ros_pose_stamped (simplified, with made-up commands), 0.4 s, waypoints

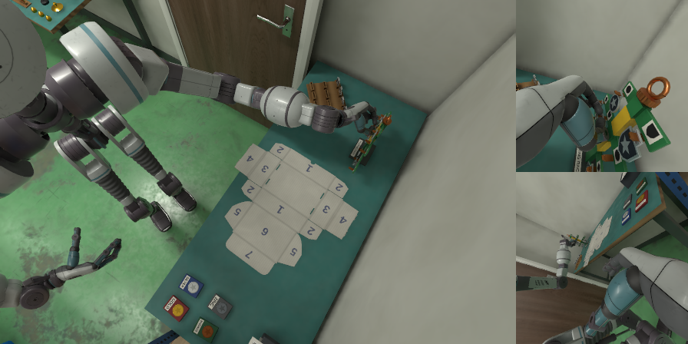R 236 -210 85, -56 83 -3, 81 53 -26, 119, tips 21 -14 152, 30 130 154, 6 130 155. L 621 848 150, 74 34 -59, 44 -90 4, 1, tips 24 -43 133, 27 -73 135, 9 -56 79. Base. Camera 739 139 1183, -26 22 -94, 67 75 0
right_pose: {position: {x: 0.2360, y: -0.2098, z: 0.0845}, orientation: {x: -0.418, y: -0.582, z: -0.245, w: 0.653}}
right_gripper: {position: 0.1190}
right_thumb: {thumb_x: 0.0214, thumb_y: -0.0136, thumb_z: 0.1519}
right_index: {index_x: 0.0299, index_y: 0.1296, index_z: 0.1536}
right_middle: {middle_x: 0.0058, middle_y: 0.1303, middle_z: 0.1545}
left_pose: {position: {x: 0.6212, y: 0.8483, z: 0.1504}, orientation: {x: -0.865, y: -0.212, z: -0.447, w: 0.086}}
left_gripper: {position: 0.0006}
left_thumb: {thumb_x: 0.0241, thumb_y: -0.0432, thumb_z: 0.1330}
left_index: {index_x: 0.0270, index_y: -0.0727, index_z: 0.1352}
left_middle: {middle_x: 0.0085, middle_y: -0.0556, middle_z: 0.0787}
base: {forward: 0.0000, left: 0.0000, turn_left: 0.000}

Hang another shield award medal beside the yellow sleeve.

right_pose: {position: {x: 0.2360, y: -0.2099, z: 0.0845}, orientation: {x: -0.418, y: -0.582, z: -0.245, w: 0.653}}
right_thumb: {thumb_x: 0.0212, thumb_y: -0.0135, thumb_z: 0.1519}
right_index: {index_x: 0.0300, index_y: 0.1295, index_z: 0.1536}
right_middle: {middle_x: 0.0057, middle_y: 0.1302, middle_z: 0.1545}
left_pose: {position: {x: 0.6237, y: 0.8492, z: 0.1488}, orientation: {x: -0.865, y: -0.212, z: -0.447, w: 0.086}}
left_gripper: {position: 0.0020}
left_thumb: {thumb_x: 0.0241, thumb_y: -0.0421, thumb_z: 0.1330}
left_index: {index_x: 0.0271, index_y: -0.0737, index_z: 0.1352}
left_middle: {middle_x: 0.0086, middle_y: -0.0548, middle_z: 0.0792}
base: {forward: 0.0001, left: 0.0001, turn_left: 0.000}
